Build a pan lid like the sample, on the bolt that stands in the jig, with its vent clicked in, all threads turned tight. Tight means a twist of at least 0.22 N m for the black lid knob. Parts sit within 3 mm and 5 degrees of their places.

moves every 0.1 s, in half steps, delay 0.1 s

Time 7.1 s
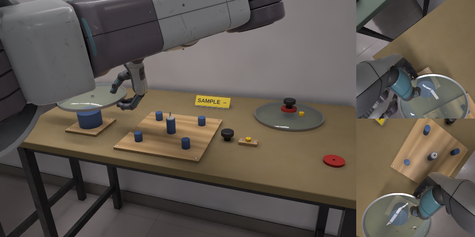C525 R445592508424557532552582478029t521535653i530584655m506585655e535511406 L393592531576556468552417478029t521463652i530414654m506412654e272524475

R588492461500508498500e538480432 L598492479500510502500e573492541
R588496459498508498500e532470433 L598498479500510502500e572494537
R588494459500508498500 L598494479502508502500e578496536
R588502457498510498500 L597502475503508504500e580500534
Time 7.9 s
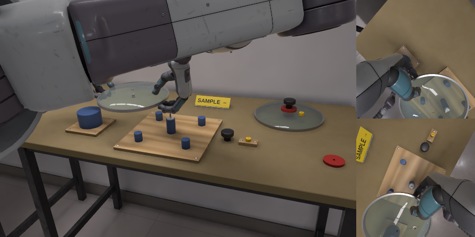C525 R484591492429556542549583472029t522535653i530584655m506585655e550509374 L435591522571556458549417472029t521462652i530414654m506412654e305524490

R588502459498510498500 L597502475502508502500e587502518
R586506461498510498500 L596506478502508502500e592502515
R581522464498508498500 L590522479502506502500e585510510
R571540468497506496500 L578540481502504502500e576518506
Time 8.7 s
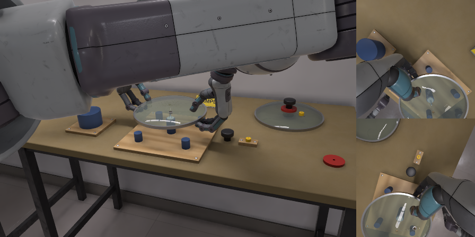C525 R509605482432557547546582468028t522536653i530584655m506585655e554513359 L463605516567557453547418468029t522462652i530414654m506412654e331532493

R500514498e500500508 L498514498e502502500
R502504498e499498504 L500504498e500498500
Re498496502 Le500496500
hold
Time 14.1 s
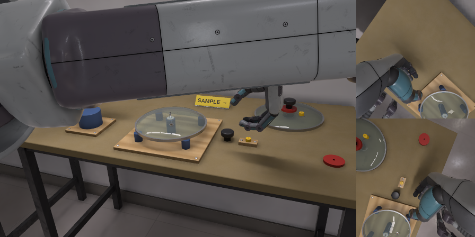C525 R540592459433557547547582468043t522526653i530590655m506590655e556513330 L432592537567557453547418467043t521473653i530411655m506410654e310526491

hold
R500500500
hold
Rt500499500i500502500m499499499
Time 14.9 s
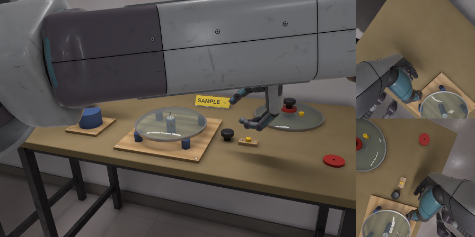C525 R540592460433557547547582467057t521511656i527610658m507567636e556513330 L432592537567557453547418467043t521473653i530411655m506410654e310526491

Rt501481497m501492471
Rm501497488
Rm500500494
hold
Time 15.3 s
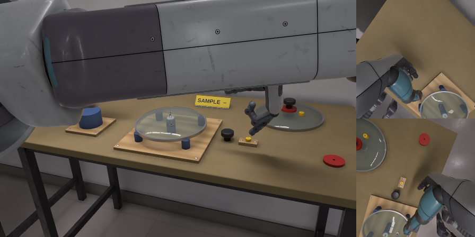C525 R540592460433557547547582467084t522486652i522629653m508553597e556513330 L432592537567557453547418467043t521473653i530411655m506410654e310526491

hold
Rm500500499
hold
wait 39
R503502504502486491500t500505501i500495501
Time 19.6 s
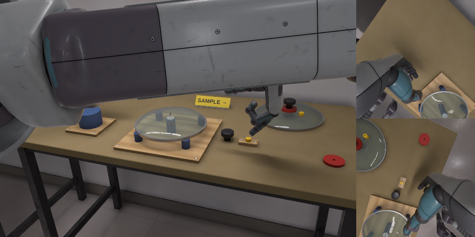C525 R540592460433557547547582467085t522486652i522629653m508554593e556513330 L432592537567557453547418467043t521473653i530411655m506410654e310526491

R503504507505474483500t499509501i499489502
R504506511505470481500t499511501i499487502
R505510513505468481500t500511501i500487501
R507512515506468480500t500511500i500489500
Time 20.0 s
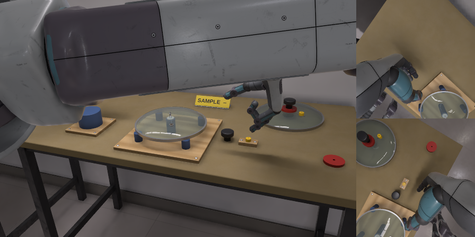C525 R541594461432565534563576482066t521498653i521615655m508554593e556512334 L432592537567557453547418467043t521473653i530411655m506410654e310526491

R509516515506470478500t500511500i500489500e501502518
R509518517506470478500t500511499i500489494
R510518519506468480500t500510496i501489489
R510518519506470480500t501510489i502490484
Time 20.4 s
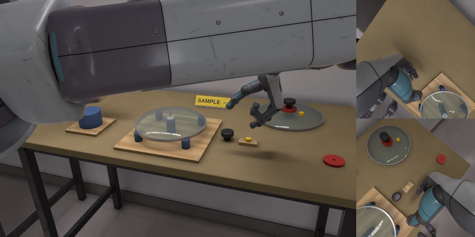C525 R543598464436573522576565503044t521512652i522599649m508554593e556511339 L432592537567557453547418467043t521473653i530411655m506410654e310526491

R509520517506470480500t503511483i503492486
R507518517506470480500t502508484i502491491
R507518517506470478500t501507490i502491497
R509518517506470478500t500508496i501494499
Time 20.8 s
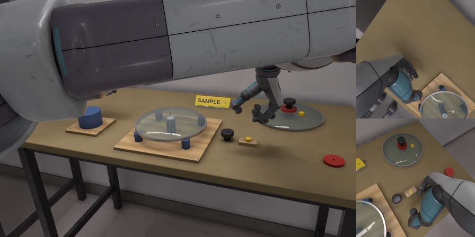C525 R545602468443582511581553524026t524524634i525587635m508554593e556510343 L432592537567557453547418467043t521473653i530411655m506410654e310526491

R507518517506468480500t500509499i501495500
R507518517506468480500t500508500i500496500
R509518515506470478500t500503500
R507518515506470480500e501510508
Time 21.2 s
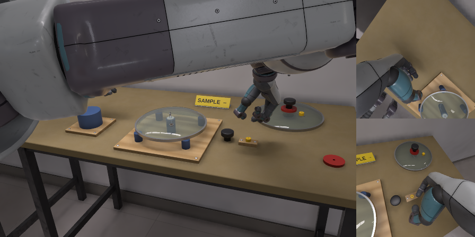C525 R547606471455589503580539545014t524533633i526582635m508554593e555510347 L432592537567557453547418467043t521473653i530411655m506410654e310526491

R505516515506470480500t500501500i500499500
R507516513506470480500t500502500
R504514511506468480500t500500499i500498500
R502514510506468480500t501503498i501495498m500500497
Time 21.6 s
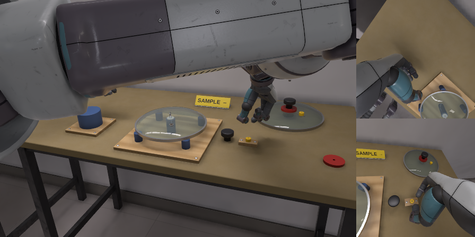C525 R549610474470595497570524567013t524534633i526580635m508554593e555511349 L432592537567557453547418467043t521473653i530411655m506410654e310526491

R502510510506470480500t501500500i500499500m500500499
R503510506506470480500t500503500i500498499m500500499
R503508506506470480500t499500501i499503501m500500502
R501508504506470480500
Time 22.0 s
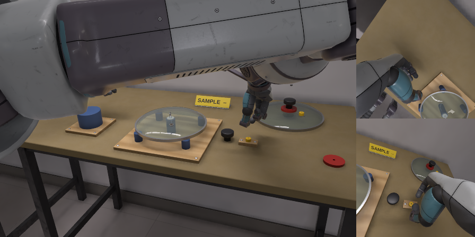C525 R550612475483598496557513581010t524536633i526579634m508554592e555512349 L432592537567557453547418467043t521473653i530411655m506410654e310526491

R499506504506468480500
R498504502506468480500
R498502502506472480500
R498502500504482489500
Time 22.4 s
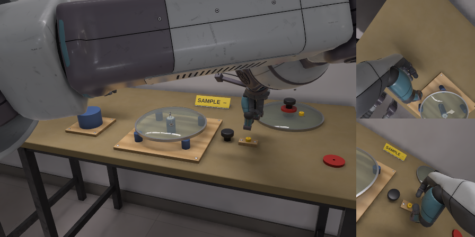C525 R550613476499600499538501592011t524536633i526581635m508554593e556512348 L432592537567557453547418467043t521473653i530411655m506410654e310526491

hold
R500500500500500500500
hold
hold
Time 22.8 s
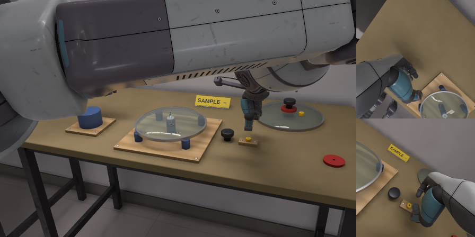C525 R550613476500600500536500593011t524536633i526581635m508554593e556512347 L432592537567557453547418467043t521473653i530411655m506410654e310526491

R496514503
R494530503
R494542503e501518514 Le500500500
R498542502
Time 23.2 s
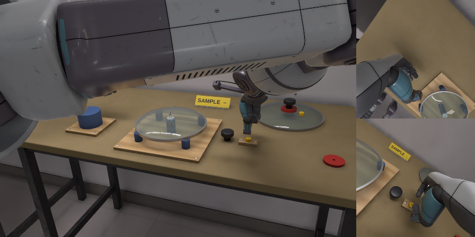C525 R549619477500600500536500593011t524536633i526581635m508554593e556514350 L432592537567557453547418467043t521473653i530411655m506410654e310526491

R500538500
R500528498
R498518498 L500500500
R498510500
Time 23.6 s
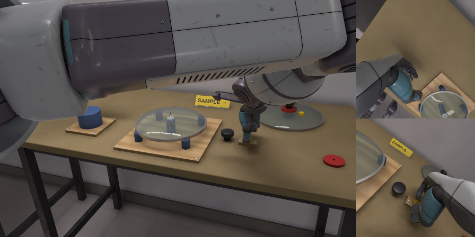C525 R549625477500600500536500593011t524536633i526581635m508554593e555516352 L432592537567557453547418467043t521473653i530411655m506410654e310526491

R500504500
R500502500
hold
hold
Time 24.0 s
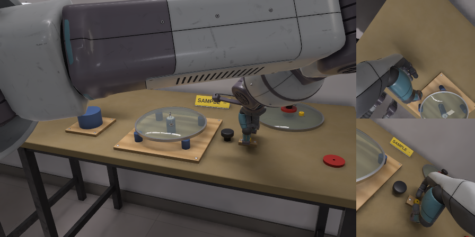C525 R549626477500600500536500593011t524536633i526581635m508554593e555516352 L432592537567557453547418467043t521473653i530411655m506410654e310526491

Rt500502500i500498500
Rt500505500i500495500
hold
Ri500495500
Rt500502500i500495500
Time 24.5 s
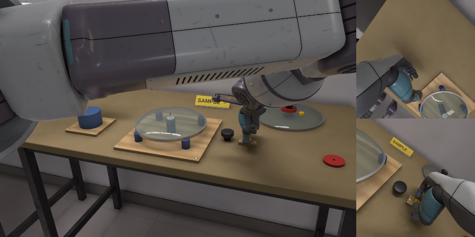C525 R549626477500600500536500593004t524540633i526576635m508554593e555516352 L432592537567557453547418467043t521473653i530411655m506410654e310526491

Ri500495500
Rt500502500i500495500
Rt500500499i500499499
Rt501503498i501496497m500500497
Rt501506497i501493496m500499496
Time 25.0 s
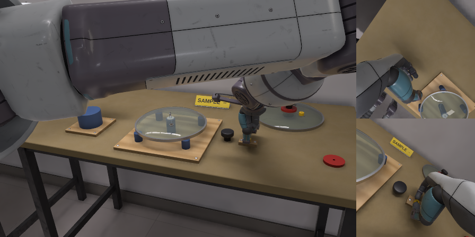C525 R549626477500600500536500593002t524541633i527573636m508554593e555516352 L432592537567557453547418467043t521473653i530411655m506410654e310526491

R500500500t501508496
R500492500t501505498i501495498m500500496
R500482500t500503499i500497499m500500496
R494462501m500500496
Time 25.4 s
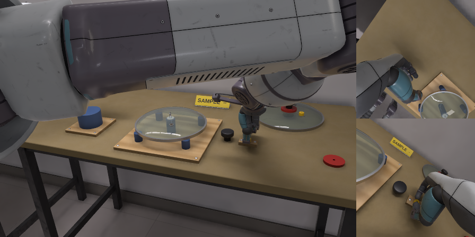C525 R549625477500600500536500593002t524541633i527573636m508554588e555515351 L432592537567557453547418467043t521473653i530411655m506410654e310526491

R486446501m500500496
R462432505500504500500t501504499i501495498m500500496
R436432508500508500500
R417440512500508500500t501505498m500501497e498484511
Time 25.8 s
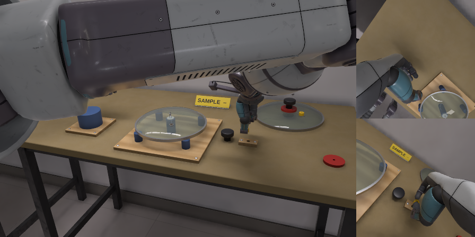C525 R544613477500600500538500593002t524540633i527572636m508554583e555511349 L432592537567557453547418467043t521473653i530411655m506410654e310526491

R409450513500506500500t500506497i501495497e496486523
R403462514498506500500t500507497i501494497m500501498e495486538
R399470515498508500500t500508497i501493497m500501498
R397480515500508500500t501509496i501492496
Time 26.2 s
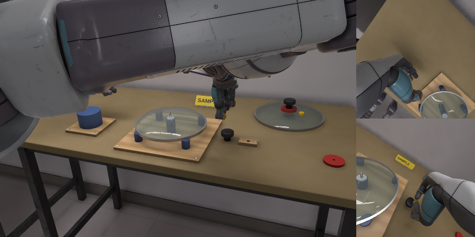C525 R524603480500600500543500590003t524540633i527572636m509555580e554508356 L432592537567557453547418467043t521473653i530411655m506410654e311525491

R397486515500506500500i502491496
R397496514498506500500t501509496
R397504514498508500500e481496581
R407516514500508500500e480504577
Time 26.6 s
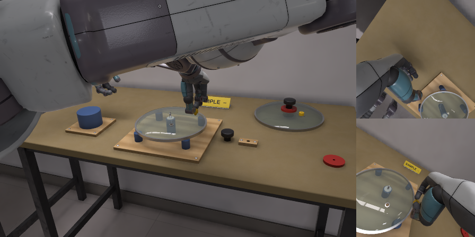C525 R501600482500600500548500588003t524541634i527572636m508556579e551505371 L432592537567557453547418467043t521473653i530411655m506410654e311525491

R425524510500506500500
R452530505500504500500
R476524504500502502500
R492518500t501508497i501493496
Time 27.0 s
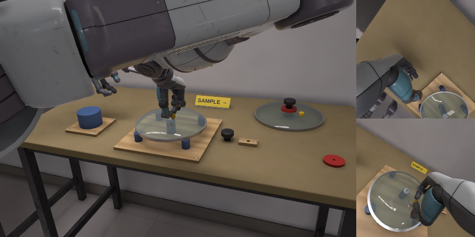C525 R487605484501600500551500586003t524541634i528572636m509556579e547507383 L432592537567557453547418467043t521473653i530411655m506410654e311525491

R500506500500500500500t501505498i500495497
Ri500496497
hold
hold
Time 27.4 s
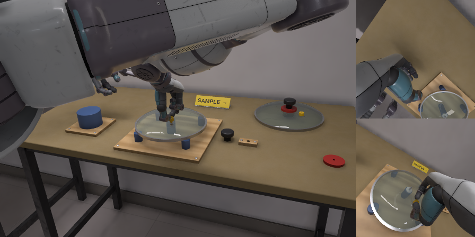C525 R487607484500600500552500586003t524541634i527572636m509556579e547507383 L432592537567557453547418467043t521473653i530411655m506410654e311525491

Rm500500501
hold
hold
R500502500494500501500
R500504500489500504500
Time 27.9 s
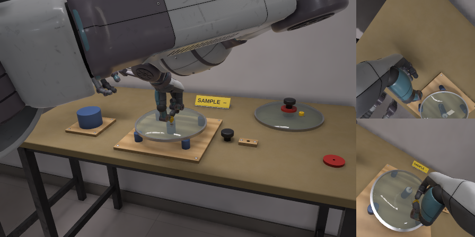C525 R487607483500600498552501586003t524541634i527572636m508556580e547507384 L432592537567557453547418467043t521473653i530411655m506410654e311525491

R500504500
R500506500
R500508500
R500510500
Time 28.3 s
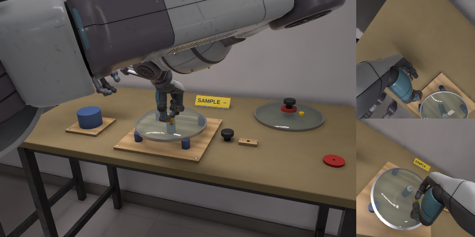C525 R487608483498600495551505586003t524541634i527573636m508556580e546506385 L432592537567557453547418467043t521473653i530411655m506410654e311525491

R500510500
R500508500
R500506500
hold
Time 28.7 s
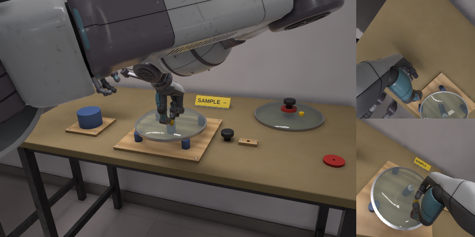C525 R487610483499600495551505586003t524541634i527572636m508556580e546507385 L432592537567557453547418467043t521473653i530411655m506410654e311525491

hold
hold
Rt500508497i501493497m500500501
R500502498t501512495i502489495
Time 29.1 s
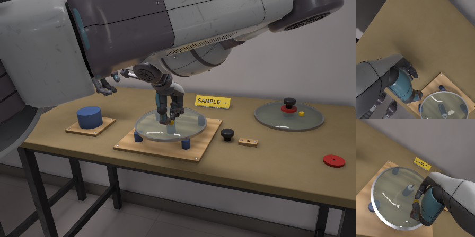C525 R487610483499600495551505586003t524541634i527573636m508556580e546507385 L432592537567557453547418467043t521473653i530411655m506410654e311525491

R500506498t501513494i502487494
R500512500t502514493i503487493m500500499
R500518500t502516492i503484491
R502522500498500500500t503519491i504482490m500500498
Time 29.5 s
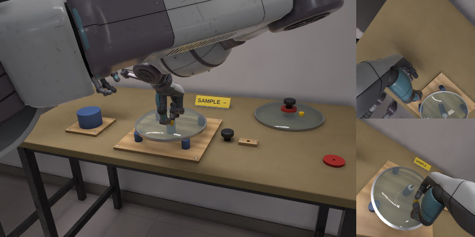C525 R487611483499600495552505586003t524541633i527573635m508556580e546507385 L432592536567557453547418467043t521473653i530411655m506410654e311525491

R500526500t503522489i504480488
R500530498t503524488i505478487
Rt504527486i505475485
Rt504528485i505474484
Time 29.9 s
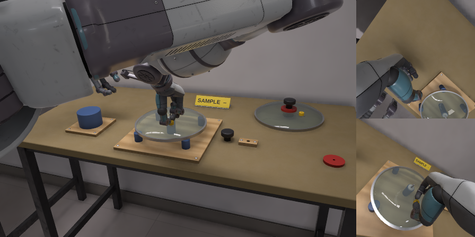C525 R487611483498600495552505586003t524540633i527573635m508556579e546507386 L432592536567557453547418467043t521473653i530411655m506410654e311525491

hold
hold
R500518500
R500508500
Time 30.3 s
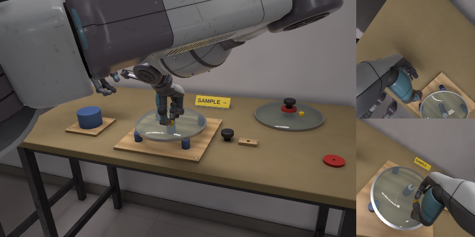C525 R487611483498600495552505586003t523541633i528572635m508556579e546507386 L432592536567557453547418467043t521473653i530411655m506410654e311526491

R500500500
R500496498
hold
hold
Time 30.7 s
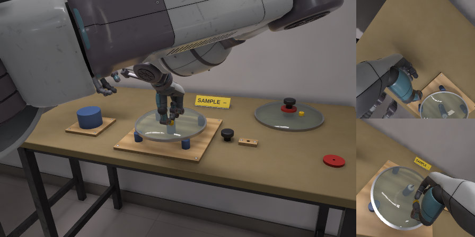C525 R487610483498600494551506586002t524541634i528572636m508556579e546507385 L432592537567557453547418467043t521473653i530411655m506410654e310525491

hold
hold
R500496502t503522488i503480487
Rt501508496i501493496
R500492500t500499500i499500500
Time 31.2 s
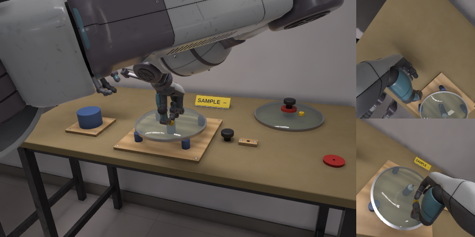C525 R487610483498600494551506586002t524541635i528572637m508556579e546506385 L432592537567557453547418467043t521473653i530411655m506410654e311525491

R500490500i499501500e503500495
R500482500t500498500e503498493
R504476497t500497500i500504500m500499503
R527468491500498500500t500495499i499506499m500499508
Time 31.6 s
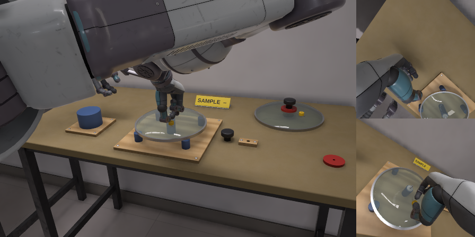C525 R487606483499600495552505586005t524539634i527573637m508555579e546505384 L432592537567557453547418467043t521473653i530411655m506410654e310526491

R555470479500496500500t501493499i499509499m500498509
R582468472502496500500t500492499i498510499m500499509
R597472465t500490500i498511500m500500506e529506397
R603478462500496500500t500490502i499510500m500501504
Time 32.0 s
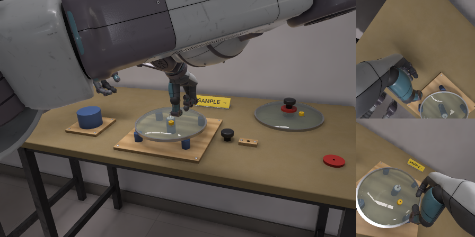C525 R503600478499600495549505587019t524530633i525585635m508553590e552504367 L432592537567557453547418467043t521473653i530411655m506410654e310526491

R605486464500496500500t498489508i498510505
R605492466502496500500i498508506m500500502
R605496464502496500500t498496504m500500501
R605500464e508528413
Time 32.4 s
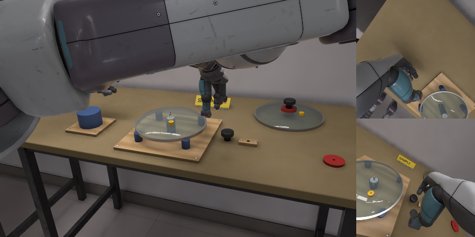C525 R526597471499600496546504589035t522520641i523596641m508554593e555508346 L432592537567557453547418467043t521473653i530411655m506410654e310526491

R605500464502496500500
R605502464
R605500464502496498500t501500500
R605500464
